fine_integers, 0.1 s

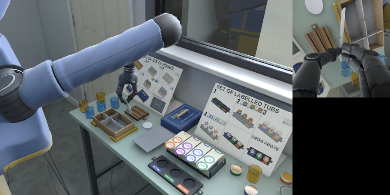R 638 39 123, -14 1 -99, -96 24 14, 0, tips 0 -10 176, 15 9 177, -15 9 178. Base. Camera 37 -1097 931, 46 71 -53, 84 -55 -1
63805,3940,12330,18664,-23909,-1476,0,0,-1009,17592,1517,947,17707,-1517,936,17773,0,0,0

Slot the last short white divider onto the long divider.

62875,3061,12421,16723,-25349,-1454,56,0,1145,16449,1517,-528,17036,-1517,-741,16994,10,-11,0
